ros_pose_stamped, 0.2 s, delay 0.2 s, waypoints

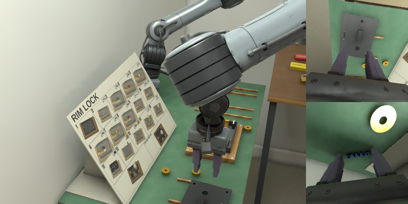R 575 -142 25, 17 15 -97, -64 77 0, 63. L 257 265 132, 0 0 -100, 100 -7 0, 40. Base. Camera 124 1078 826, 27 -81 -52, -95 -31 -2
right_pose: {position: {x: 0.5749, y: -0.1417, z: 0.0246}, orientation: {x: -0.339, y: 0.934, z: 0.039, w: 0.107}}
right_gripper: {position: 0.0628}
left_pose: {position: {x: 0.2568, y: 0.2654, z: 0.1322}, orientation: {x: 0.732, y: 0.682, z: 0.001, w: 0.002}}
left_gripper: {position: 0.0399}
base: {forward: 0.0000, left: 0.0000, turn_left: 0.000}

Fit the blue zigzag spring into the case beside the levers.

right_pose: {position: {x: 0.5771, y: -0.1405, z: 0.0165}, orientation: {x: -0.346, y: 0.932, z: 0.037, w: 0.106}}
left_pose: {position: {x: 0.2568, y: 0.2655, z: 0.1324}, orientation: {x: 0.730, y: 0.683, z: 0.001, w: 0.002}}
base: {forward: -0.0001, left: 0.0001, turn_left: 0.000}
